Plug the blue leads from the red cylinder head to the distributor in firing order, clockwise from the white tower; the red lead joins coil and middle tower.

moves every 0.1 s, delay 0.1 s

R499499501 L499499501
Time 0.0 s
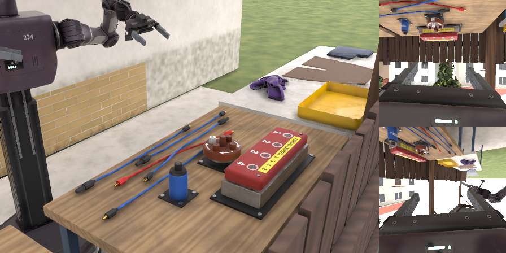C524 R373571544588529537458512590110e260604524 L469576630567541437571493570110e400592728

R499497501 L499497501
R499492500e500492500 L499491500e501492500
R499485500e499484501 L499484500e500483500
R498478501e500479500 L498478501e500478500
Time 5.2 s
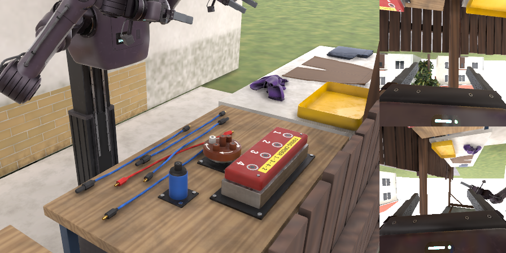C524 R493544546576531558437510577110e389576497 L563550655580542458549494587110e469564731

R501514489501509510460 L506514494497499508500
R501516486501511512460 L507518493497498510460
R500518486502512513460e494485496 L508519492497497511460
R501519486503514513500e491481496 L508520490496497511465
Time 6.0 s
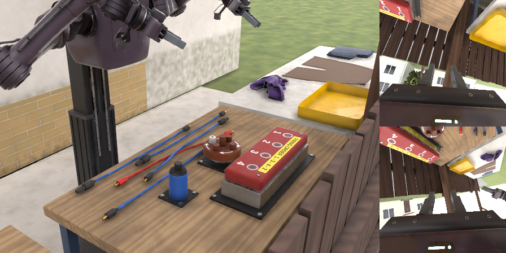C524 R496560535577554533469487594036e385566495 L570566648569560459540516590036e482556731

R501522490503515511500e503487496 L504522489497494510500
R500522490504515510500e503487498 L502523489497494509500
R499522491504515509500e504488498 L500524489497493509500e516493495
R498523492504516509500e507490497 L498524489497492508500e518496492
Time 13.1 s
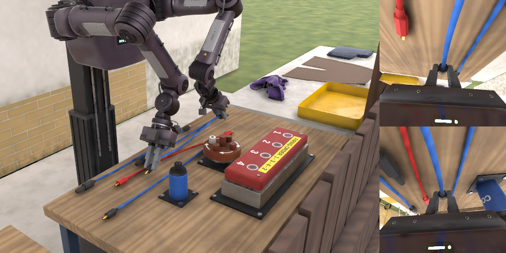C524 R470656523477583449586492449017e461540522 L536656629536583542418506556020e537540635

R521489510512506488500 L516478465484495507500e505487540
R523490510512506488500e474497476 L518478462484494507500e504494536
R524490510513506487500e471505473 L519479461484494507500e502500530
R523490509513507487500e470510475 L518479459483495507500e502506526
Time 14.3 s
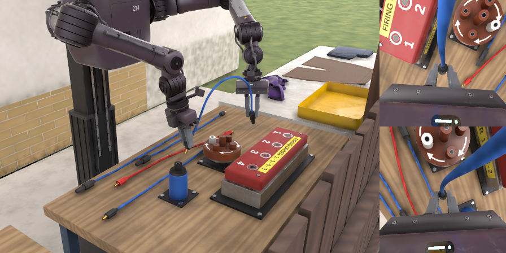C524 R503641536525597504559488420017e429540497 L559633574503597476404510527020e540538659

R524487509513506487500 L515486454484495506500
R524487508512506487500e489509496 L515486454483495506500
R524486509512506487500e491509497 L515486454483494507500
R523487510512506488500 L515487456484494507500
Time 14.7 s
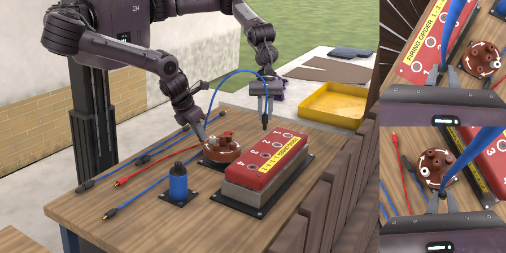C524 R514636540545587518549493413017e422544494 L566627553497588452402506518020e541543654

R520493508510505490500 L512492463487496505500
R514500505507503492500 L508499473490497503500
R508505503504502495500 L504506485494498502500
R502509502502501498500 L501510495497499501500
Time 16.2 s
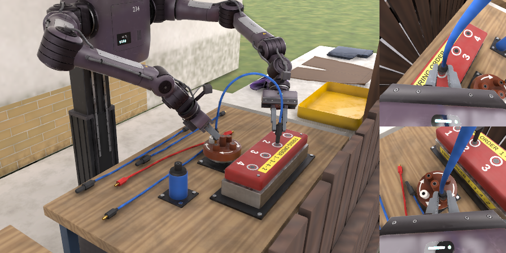C524 R524637544561574528542500409017e420552493 L573628535493575434400499510020e540553645

R499499501
L499499501
hold
R500499500 L499500500499500500500
R501500501 L499501499498500499500
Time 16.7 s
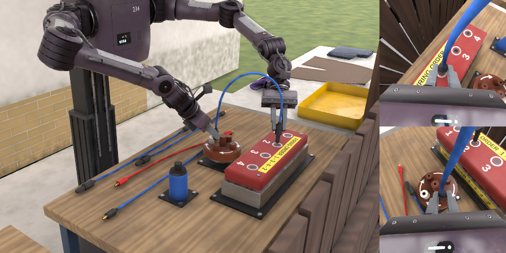C524 R524637544561574528542500409017e420552493 L573628535493575434400499510020e540553645

R501502501 L499502499498500499500
R500504501 L499503500
R499505501 L499504501
R499505501 L498505501
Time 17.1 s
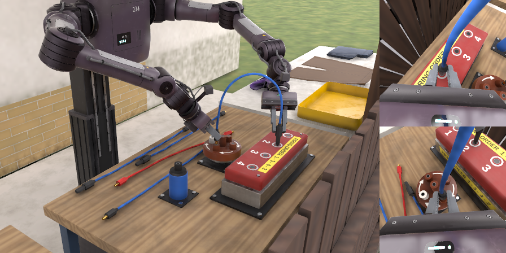C524 R525638544561574528542500409017e421553494 L573629534494573432400500510020e540554646

R499503501 L498504501
L499501501
R499501500
hold
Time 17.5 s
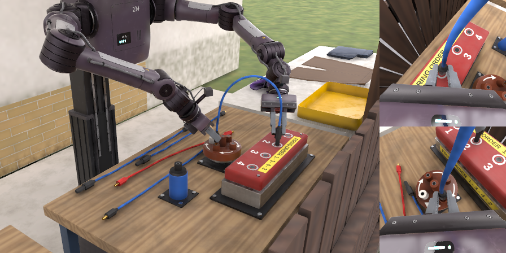C524 R525639544561574528542500409017e421554494 L573631534494573432400500510020e540555645

hold
R499505500 L499506501e499501492
R499509500 L499513501
R499512500 L499516501
R499513500 L499519501
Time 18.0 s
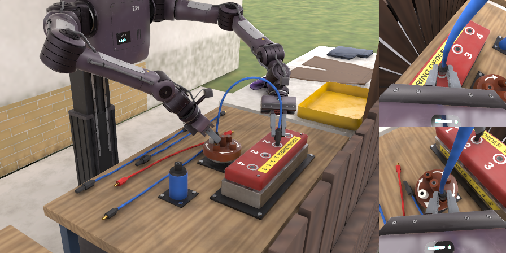C524 R525640544561574528542500409017e422554494 L573633535494573432400500510020e540555644

R499516500 L499520501
R499519500 L499526501
R499516500 L499526501
hold
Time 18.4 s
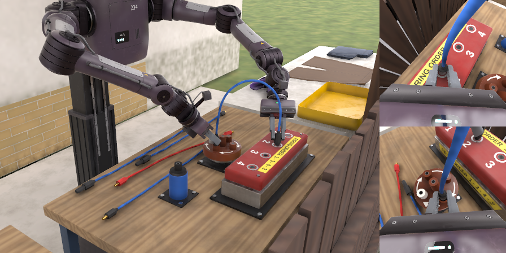C524 R525642544563572528541499409018e422556494 L573637534494572431400501510020e539559642

L499516502
hold
hold
R499509500 L499509502
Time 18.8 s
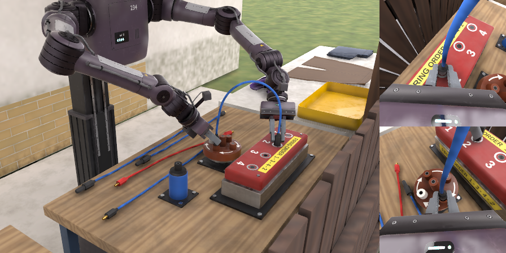C524 R525642544563572528541500409017e422556494 L573637534494572430400501510020e539559642

R499502500499500504510e505495501 L499503502502500501510
R499501500499500503509e505495501 L499501502502500501509
Re504497501
hold
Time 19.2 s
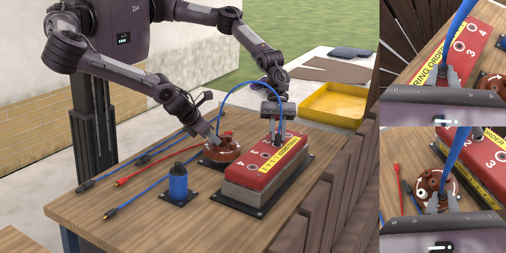C524 R525642544561574528541500409027e422555494 L573637534493572431400500510020e539559643

hold
hold
R498498501 L498498502
R496496500 L499496504
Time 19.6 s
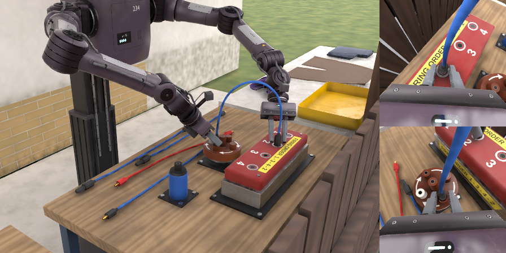C524 R525642544561574528542500409026e423554494 L573638534493573432400500510029e539558643

R494494498 L499494506
R488491495499499502500 L499489511502500499500
R482489491497498504500 L500485516503502498500
R476490484494497507500 L498483521506504498500
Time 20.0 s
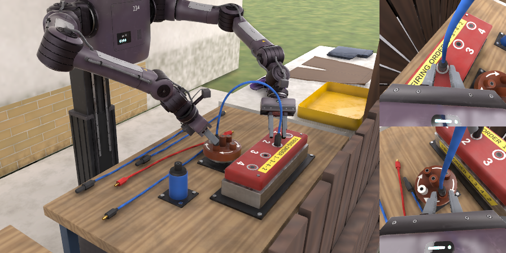C524 R521639542559576527542500409026e420553493 L573634538494574433401501510029e540556646

R471494478492496510500 L495485524508505497500
R468496473490495512500e493479499 L489490522510505496500
R466499470489495514500 L482498521511506496500
R466499470489495514500 L477504520511507496500
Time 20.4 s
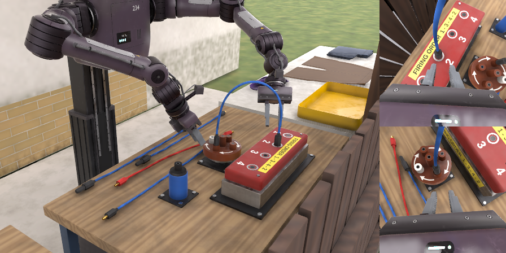C524 R508637531545587520548495413026e414545492 L570629547493582444402504518029e541548651

R465500470489494514510 L474509520511506496507e499489497
R465499470489494514500 L472509519511506496500e499488496
R465499469488495514500e503485503 L471509519511506496500e500491495
R465500469488495514500e506486503 L472509519511506497500e499493493
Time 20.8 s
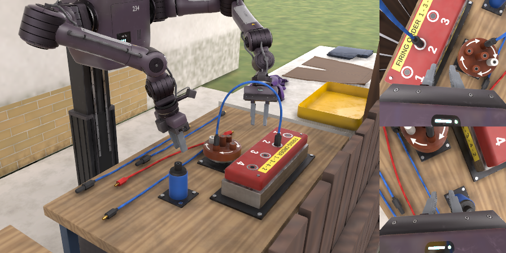C524 R493637518525597508557492418026e411539492 L559633556494591459404506528029e541543652

R467502470489494514500 L472510520511506497500e498493490
R467507470489494514500e507501501 L472509520511506496500
R467510470489494514500e508506500 L472509520511507496500
R467513471489495514500e512504501 L473509519511507496500
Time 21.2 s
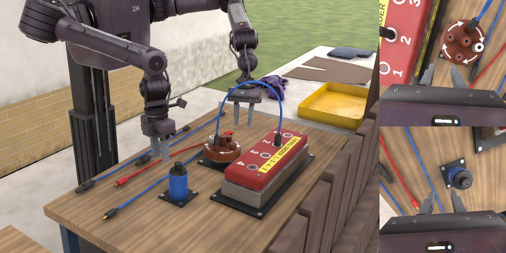C524 R479639504504600492566491425036e412535493 L546637564496597475408506538036e540539650

R468514472488495513500e514502502 L473510519511506496500
R469513472488494513500e514503502 L473511517510506496500
R468513472489494514500e517504503 L474514516510506496500
R468513471489495514500 L475517515511506496500
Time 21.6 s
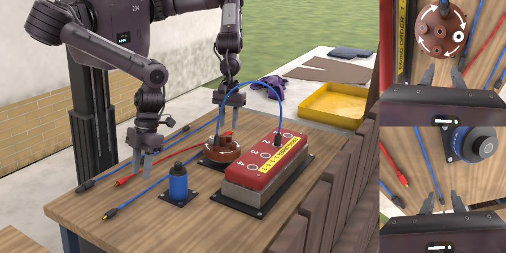C524 R465645490485596475574493433036e415537493 L535642572501600491412505548036e539537644

R469512471489495513500 L476518513511506497500
R471511474489495512500 L478518512510506497500
R475510478490495511500 L481516511509505497500
R481506484493497508500 L486511508506504498500
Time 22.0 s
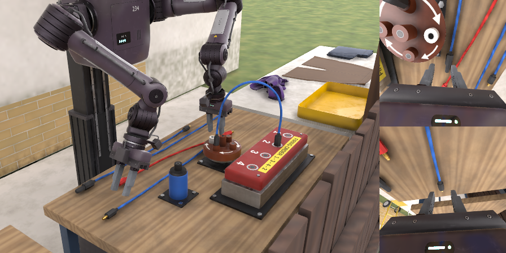C524 R452651478470586458579498439036e421539494 L525650577506600507417501556036e536539633

R489503491496498505500 L491506505504502498500
R495501497 L496503503
hold
hold
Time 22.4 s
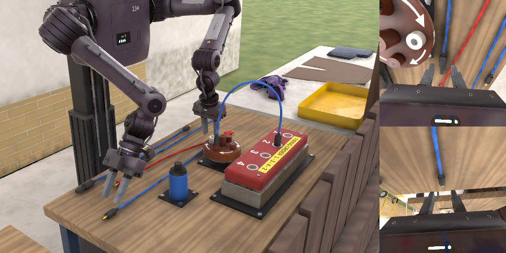C524 R448652474466581453581500441036e423542494 L521653578508599512419500558036e534542628

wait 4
L500500502
hold
hold
hold
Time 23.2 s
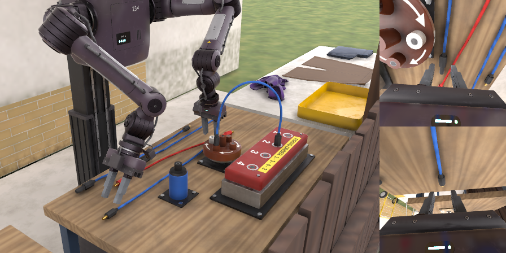C524 R448652474466581453581500441036e423542494 L522653578508599512419500558036e534542628

R499504501497500502500 L501504502502501498492
R498509501494500504500 L501510503506501496500
R498516500491500507500 L502517504509500494500
R498520499489500508500 L503521505511500492500
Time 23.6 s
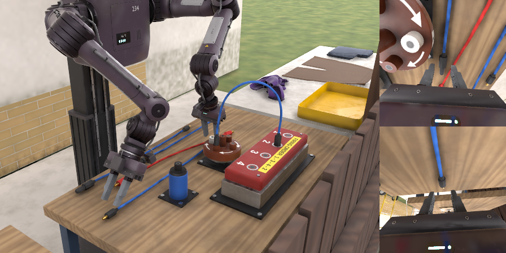C524 R447655473462577448581500441036e427544496 L522656579512598518419499559035e533543624

R498519500491499506500e531525516 L502519504509501493500
R499514501494499503500 L500514502505501495500
R499507502497500501500 L499508502
R499502502 L499503502
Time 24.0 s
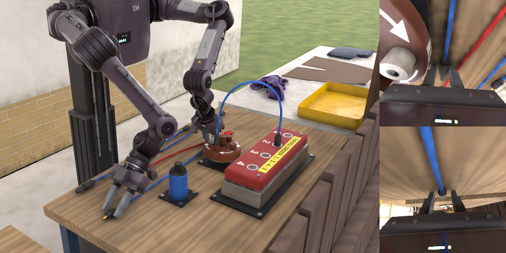C524 R447663473457567439581500442036e439554502 L523664580521593529419499559028e526550613

hold
L500500502
R500499501500500500464 L500500501500500500472
hold
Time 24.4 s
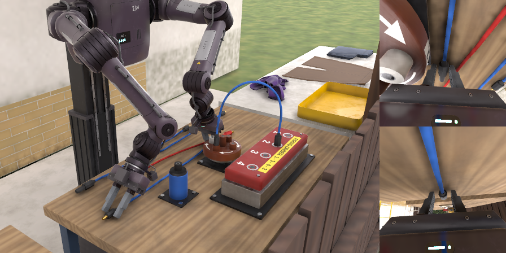C524 R447664473457567439581500442036e440555502 L523665580521593529419500559028e526551612

hold
hold
hold
hold
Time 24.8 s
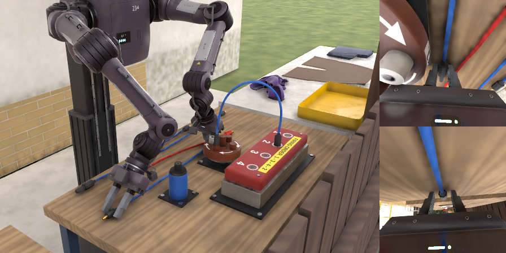C524 R447664473457567440581500442036e440555502 L523665580521593529419500559021e526551612

hold
hold
hold
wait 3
R500497502501500499500 L499494501498499501500
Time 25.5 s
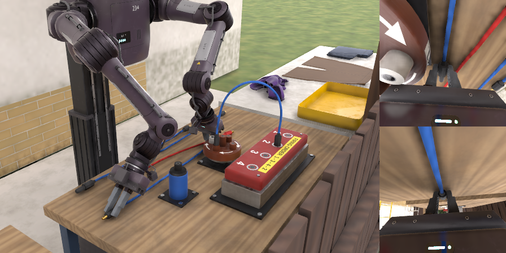C524 R447664473457567440581500442017e440555502 L523665580521593529419500559020e526551612

R501494503503501497500 L499487500496499502500
R501489504506503493500 L498475499491498503500
R502485505508504490500 L497465498487496505500
R506483509510504487500 L500460496485496506500e518473538
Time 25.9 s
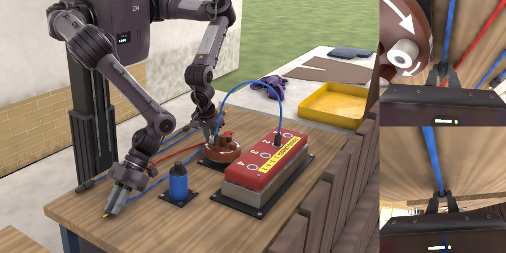C524 R447661473459572444580498440017e436551499 L523659579518596523418502558020e530546618

R510483514511504486500 L504462494484495506500
R517484522511504486500 L511470492484495507500
R524486529511504487500e485487497 L519480491484495507500
R530489536511505487500 L525488490483496506500
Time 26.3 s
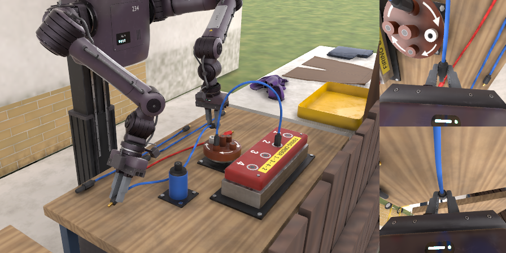C524 R452654479473587459575492434017e421542494 L525643576508600500414507550020e537536637

R534490540511505487500 L529491488483496506500
R534489540511504487500 L529491488483495507500
R534489540512504486500e490508497 L529490488483495506500
R533489540512505486500e491510497 L528491489483495506500
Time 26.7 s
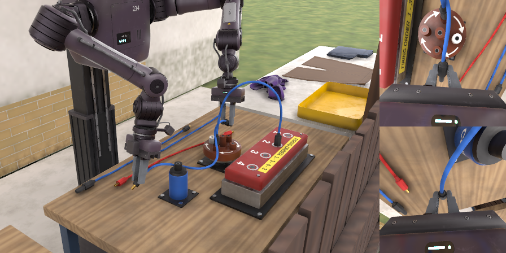C524 R466650496489596476568490428017e417540493 L537638570499597475410510542020e541539655

R533489540511505486500e498505499 L529490488483495506500
R535488540511504486500e501502500 L529490488483495506500
R535488540511504486500e501503500 L530490489483495507500
R534488540511504486500 L529489489484495507500
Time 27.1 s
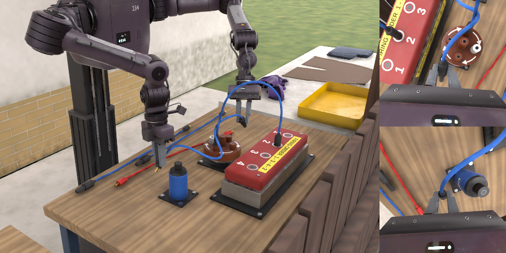C524 R481645513508599493561489421017e415542492 L550634565494587451406511533020e541543667

R534487539512504486500 L529488489484495506500
R534487539512504486500 L529489489483495506500e499514505
R533487539511504486500 L528489489483495506500e500514501
R533487539511504486500 L529488489483495506500
